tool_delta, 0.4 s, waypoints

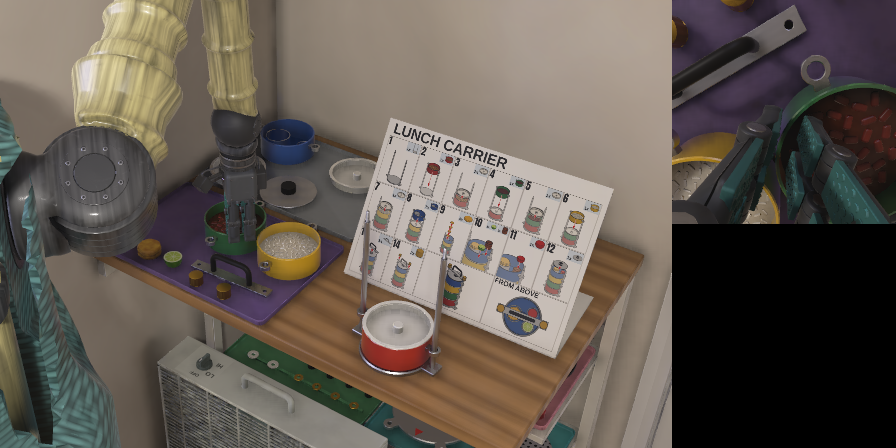R -155 1061 1447, 0 100 0, -24 0 97, 16. Base. Camera 1985, 1 59 81, 100 -2 0

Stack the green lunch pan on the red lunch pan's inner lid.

R493501508500499487500 B500500500
